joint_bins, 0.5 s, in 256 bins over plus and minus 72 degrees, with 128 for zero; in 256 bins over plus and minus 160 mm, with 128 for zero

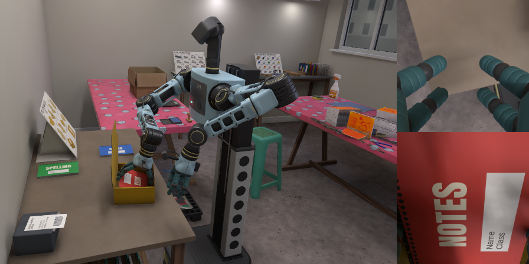R joints 63 -6 -94 78 44 -87 100, 426 105 42, 32 -8 -94, 92 -19 33, 112, tips 19 -71 128, 19 73 127, -19 73 127, -19 -71 128. L joints 32 119 -58 136 -94 39 -76, 341 393 151, 32 -8 -95, -24 -97 0, 30, tips 19 23 131, 19 -23 131, -19 -23 131, -19 23 131. Torso joints 693. Base. Camera 659 1337 729, -36 -87 -34, -93 36 6

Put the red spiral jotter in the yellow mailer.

128 128 128 127 128 129 128 255 128 99 120 128 170 119 128 169 119 128 91 121 128 128 128 128 128 128 128 69 128 128 128 128 128 128 128 128 128 128 128 128 128 128 128 128
